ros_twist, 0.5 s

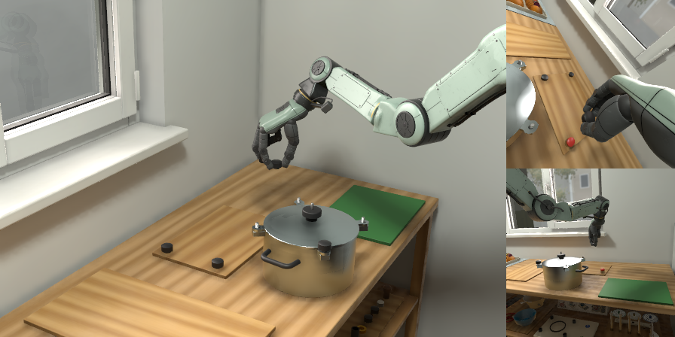R 763 -20 992, 1 -1 -100, 64 77 0, 21, tips 20 33 148, 31 72 150, 8 75 149, -14 52 68. Base. Camera -448 1210 1662, 67 -64 -37, -68 -73 2

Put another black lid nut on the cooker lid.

twist: {linear: {x: -0.134, y: 0.021, z: -0.002}, angular: {x: 0.01, y: -0.01, z: 1.13}}
gripper: {position: 0.006}
thumb: {thumb_x: -0.003, thumb_y: 0.002, thumb_z: 0.000}
index: {index_x: 0.000, index_y: 0.000, index_z: 0.000}
middle: {middle_x: 0.000, middle_y: 0.000, middle_z: 0.000}
ring: {ring_x: 0.000, ring_y: 0.000, ring_z: 0.000}
cmd_vel: {linear: {x: 0.000, y: 0.000}, angular: {z: 0.000}}
